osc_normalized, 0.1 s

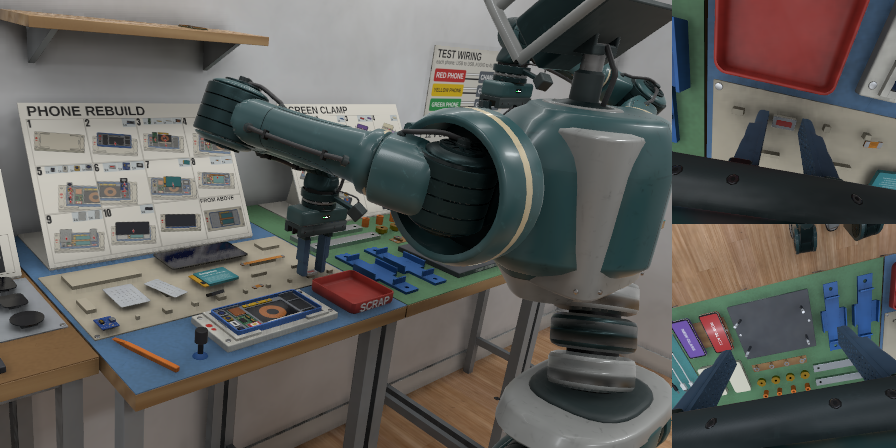R 312 -272 271, 0 0 -100, 0 100 0, 110. L 441 69 21, 0 1 -100, 1 100 1, 33. Base. Camera -346 793 460, 68 -67 -31, -67 -73 11

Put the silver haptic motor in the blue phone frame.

[0.000, 0.000, 0.000, 0.000, 0.000, 0.000, -1.00, 0.000, 0.000, 0.000, -0.005, 0.004, 0.000, 0.61, 0.000, 0.000, 0.000]
